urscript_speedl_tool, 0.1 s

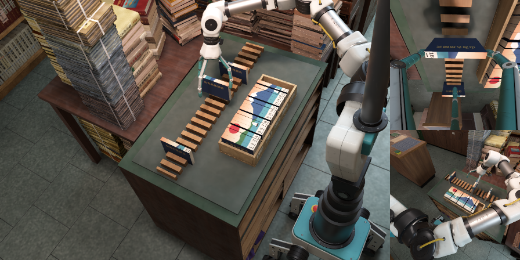R -122 1221 1080, -15 96 -25, 51 -14 -85, 152, tips 0 -86 200, 75 46 200, -63 37 203. Base. Camera 1397, -12 81 57, 99 15 0

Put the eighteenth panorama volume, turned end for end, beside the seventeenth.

speedl(in_tool([0.068, 0.118, -0.162, -0.30, 0.20, -1.09]), a=5)
rq_move(55)
set_thumb([0.000, 0.000, 0.000])
set_index([0.000, 0.000, 0.000])
set_middle([0.000, 0.000, 0.000])
set_base([0.000, 0.000, 0.00])
